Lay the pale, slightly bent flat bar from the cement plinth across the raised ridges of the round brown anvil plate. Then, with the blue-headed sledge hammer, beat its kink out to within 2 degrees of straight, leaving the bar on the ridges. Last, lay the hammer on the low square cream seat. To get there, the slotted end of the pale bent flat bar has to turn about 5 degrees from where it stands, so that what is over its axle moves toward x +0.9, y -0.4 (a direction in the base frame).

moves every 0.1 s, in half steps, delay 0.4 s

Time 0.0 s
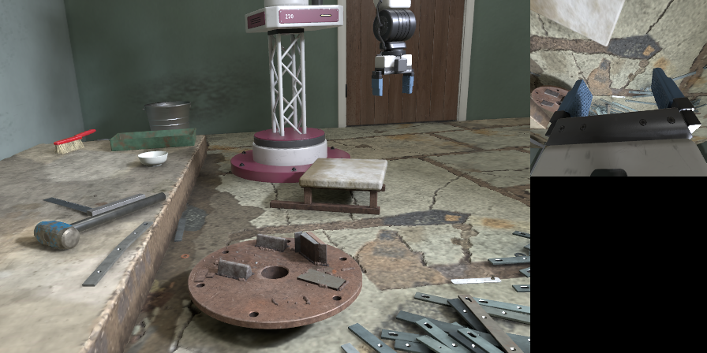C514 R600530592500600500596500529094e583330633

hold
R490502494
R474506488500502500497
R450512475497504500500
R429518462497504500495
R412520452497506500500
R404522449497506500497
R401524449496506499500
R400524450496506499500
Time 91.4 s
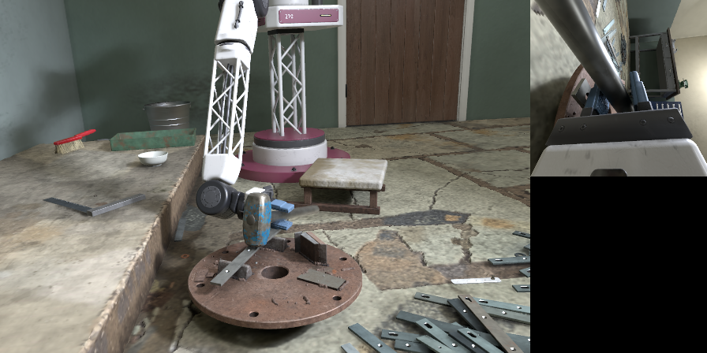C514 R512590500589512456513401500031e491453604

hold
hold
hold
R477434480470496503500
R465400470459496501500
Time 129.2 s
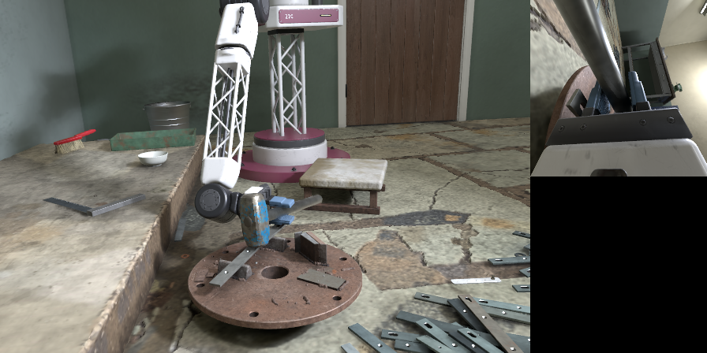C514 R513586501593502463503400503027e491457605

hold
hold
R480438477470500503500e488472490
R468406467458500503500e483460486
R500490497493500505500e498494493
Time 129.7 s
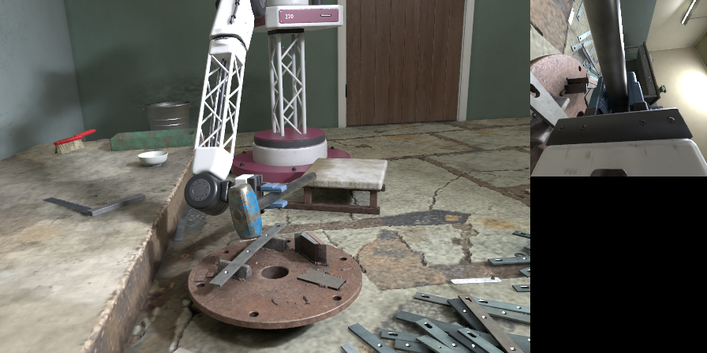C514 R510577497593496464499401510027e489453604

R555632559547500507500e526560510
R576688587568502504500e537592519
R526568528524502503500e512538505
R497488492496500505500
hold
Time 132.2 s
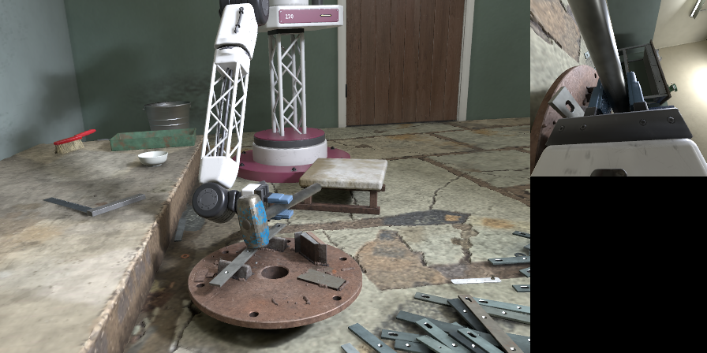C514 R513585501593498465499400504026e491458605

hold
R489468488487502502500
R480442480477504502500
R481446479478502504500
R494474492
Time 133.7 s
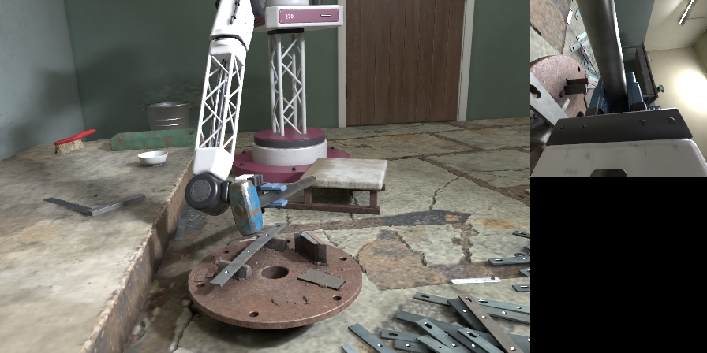C514 R509576498593494464499401513025e489453604

R420452507480498501500
R439462506485498502500
R465476504487500502500
hold
R498494499493500505500
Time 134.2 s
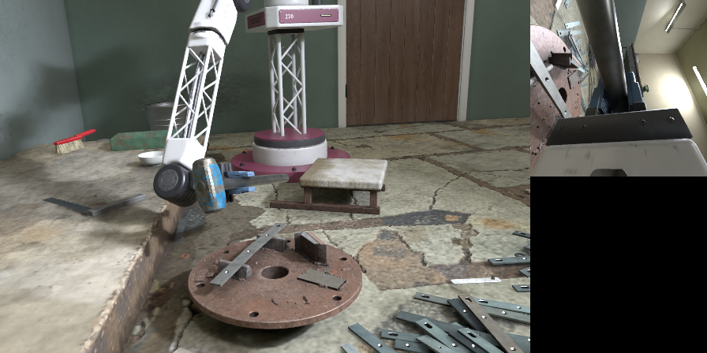C514 R488566500593489465499404527025e478449607

hold
hold
R500494500
hold
hold
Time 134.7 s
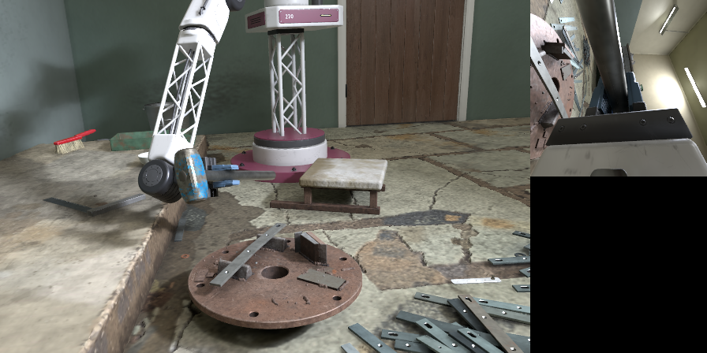C514 R482563501593487466498405530025e473447608

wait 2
R523494491
R550494480
R582496470
R592496464495498503500
R586496468
R562494477
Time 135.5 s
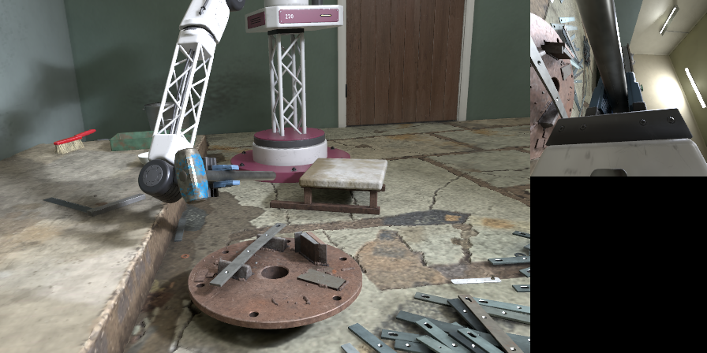C514 R483563500593487466498405531025e474447608

R532492485
R517506499499500504500
R534580535527502508500
R565664572559502511500
R571684583563502510500
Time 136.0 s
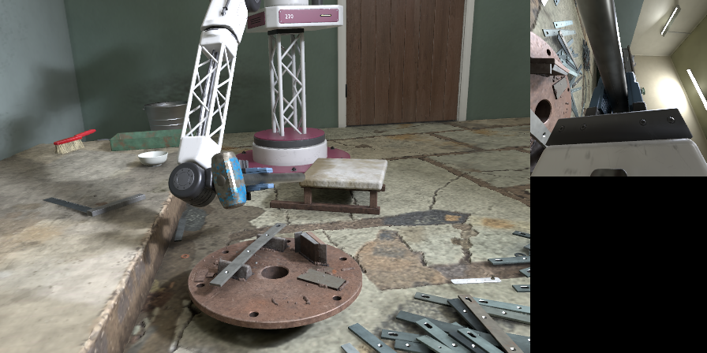C514 R503564493593487467497405530025e486449604

R520568528518502507500
R477464480498500493500
R463416463489498488500
R476436476487498491500
R488458490
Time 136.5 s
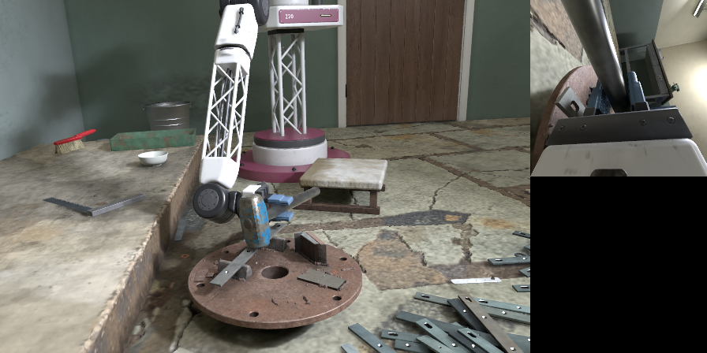C514 R515590502593502464503400501033e492460606

R495478496494500500500
hold
R500494500
hold
R500492497489500506500
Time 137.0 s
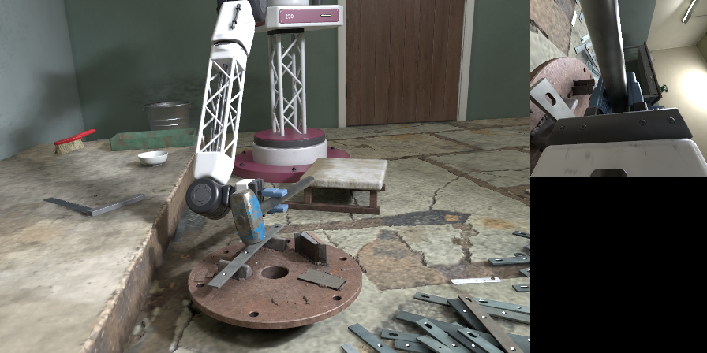C514 R510579498593495465498400509026e489456605

R494482492483500507500
R474432469462500510500
R464408456454502510500
R499498492492502509500
R550628552542500507500
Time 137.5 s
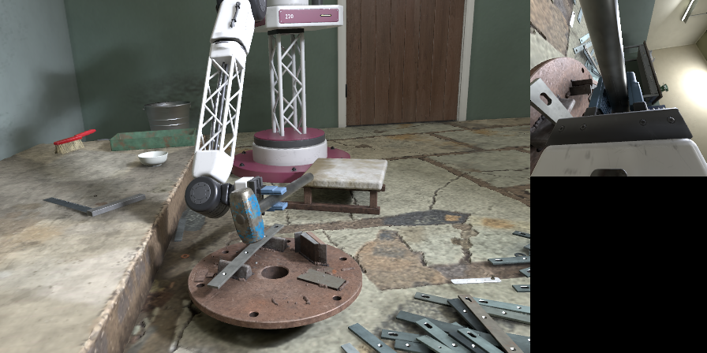C514 R510578498593495465498400508026e489455605

R573688584567502502500
R528580532528502501500
R497490492497500503500
hold
R505502507
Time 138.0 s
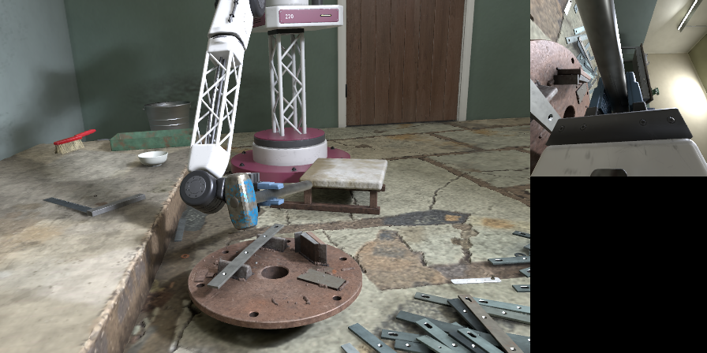C514 R507574494593496465503402519025e490456605

hold
hold
R488466490490500499500
R480438480483500496500
R481442476
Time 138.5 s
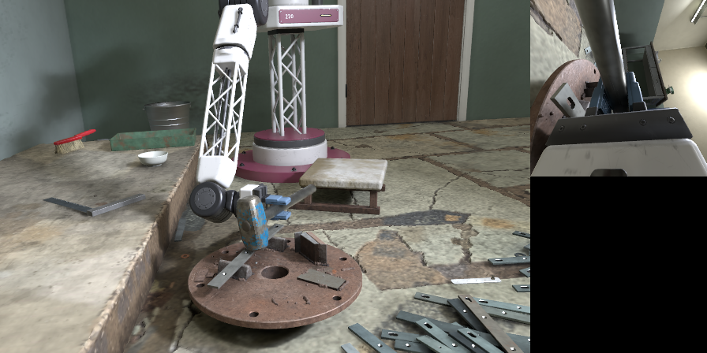C514 R512585499594500465503400506025e491459606

R494472489
R500494500495500503500
hold
hold
R474438475470500503500
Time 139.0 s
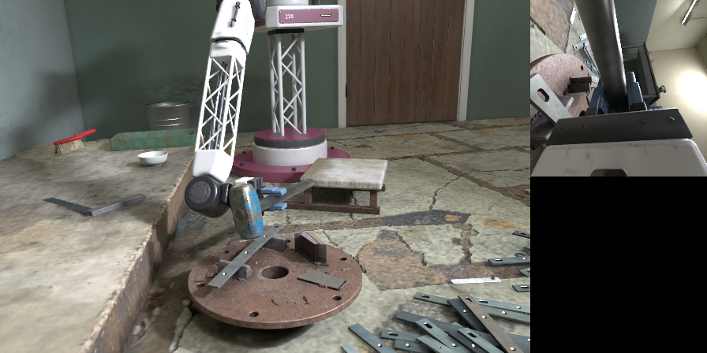C514 R509578497593496465500401512025e489455605

R459408462459500504500
R492490491492502506500
R552626553544500507500
R580690588568502501500
R528576532523502504500
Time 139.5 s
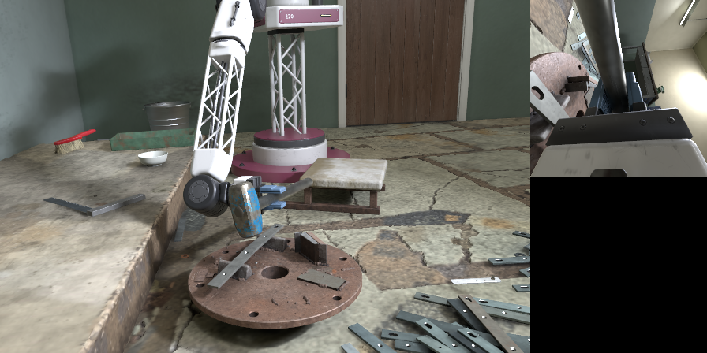C514 R509577497593495465499401513025e488454605

R497488492504498501500
hold
R503502505
hold
hold
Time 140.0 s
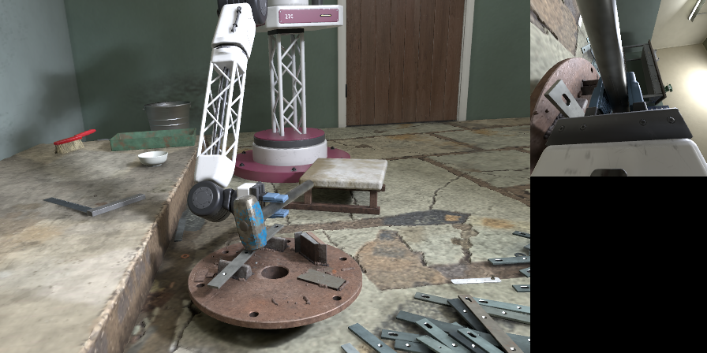C514 R510583498593499464500400505025e490458606

R491472492487502502500
R483450483477504502500
R483450480478502504500
hold
hold
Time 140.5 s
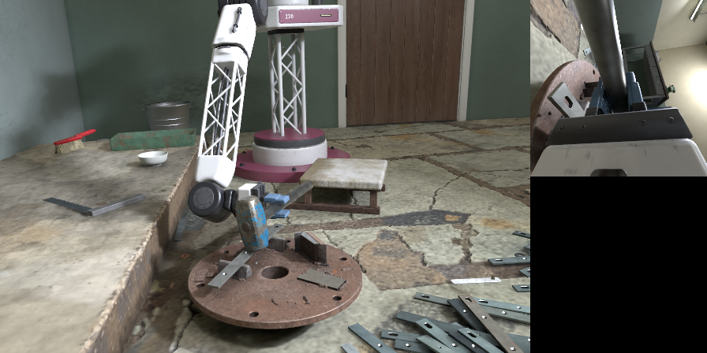C514 R511584499594499465500400504025e490459606

R501494498492502503500
hold
hold
R477438475473498503500
R463408460461500506500
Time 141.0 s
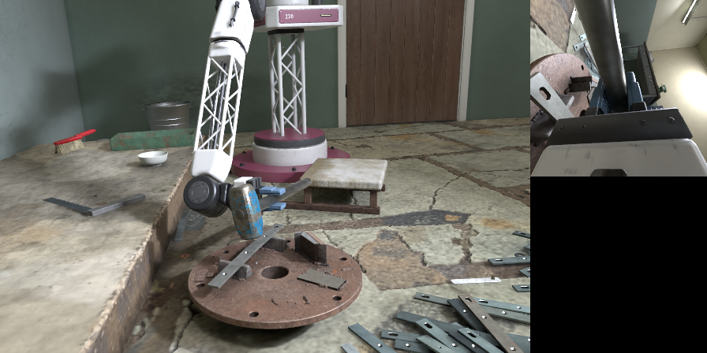C514 R509578497593496464500401511025e489455605

R495492493495500506500
R555632559547500504500
R577688588567502502500
R523568528519504506500
R476456479491500498500
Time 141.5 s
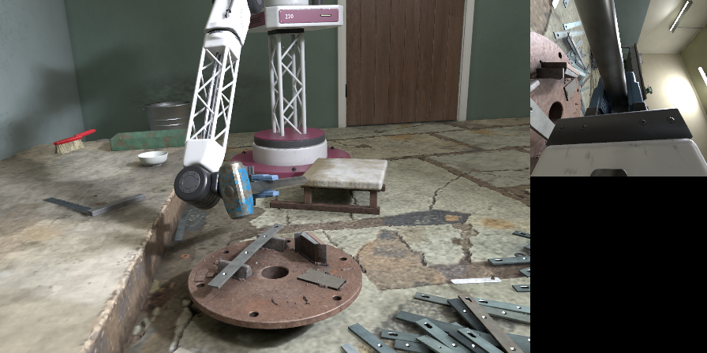C514 R505569493593492465500403524025e487451604

R465420464481498494500
R477434475485498495500
R489464488490498499500
R495480493
R500492500496500502500
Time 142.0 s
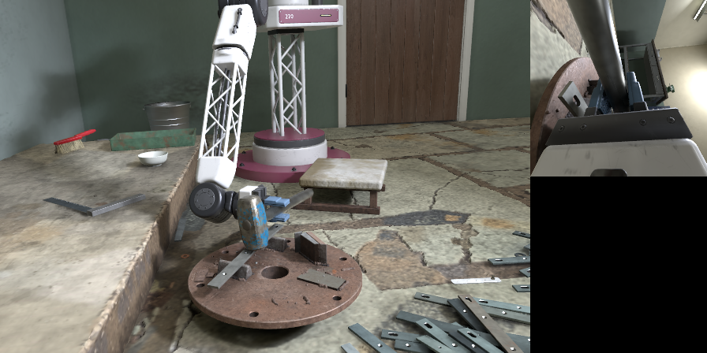C514 R510584499593500463504400508026e490459606

hold
hold
R483456483478502504500
R458400460458506506500
R474440475476506506500
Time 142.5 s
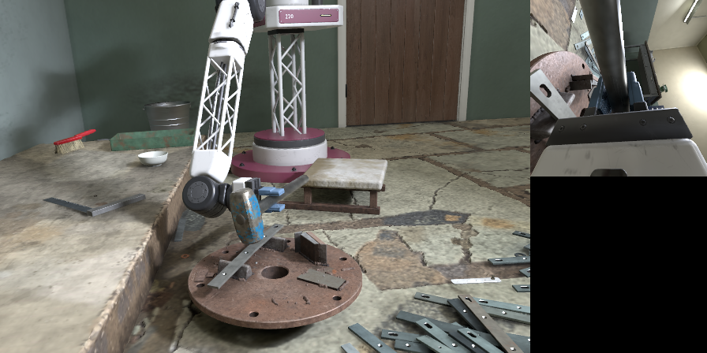C514 R508579497593497464500400510027e489456605

R530568529524502505500
R580686585565502501500
R555632559547502501500
R495496493496502505500
R466426465474500499500
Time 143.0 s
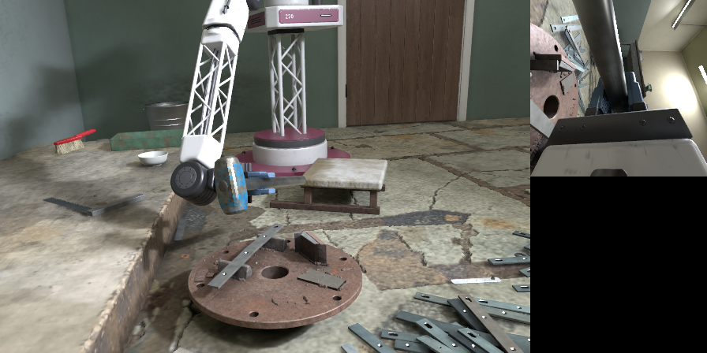C514 R504569492592495461504403522025e486448604

R465418467476498497500
R482454490484498500500
R491470492
R500488497493500502500
hold
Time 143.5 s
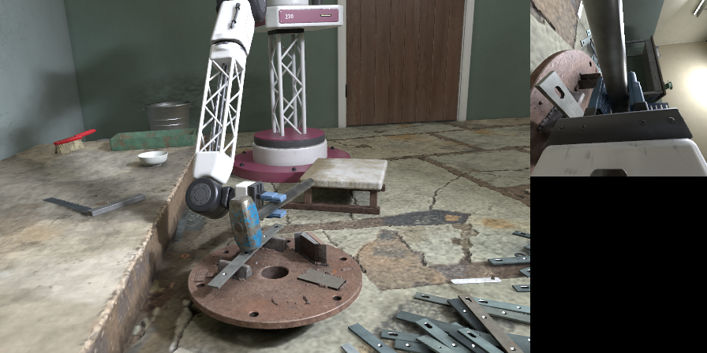C514 R509583497592501460504400507027e489456605

hold
hold
R500492497
R500492497
hold
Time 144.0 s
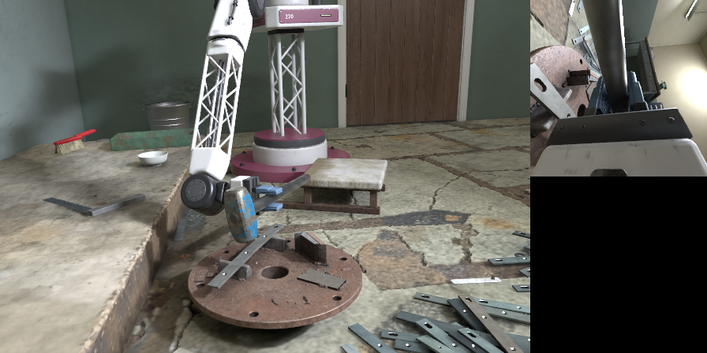C514 R507578496592497461502401511027e488454605

R501490498
R501492498
hold
hold
R480440480471498506500
R468408470459498507500
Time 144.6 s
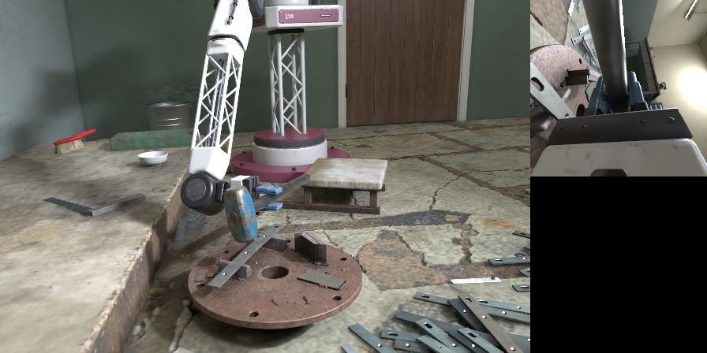C514 R507577495592497461502401511027e488453605

R500490500495498506500
R558630561547500504500
R580686588568502498500
R528568529524502500500
R476456476483500501500
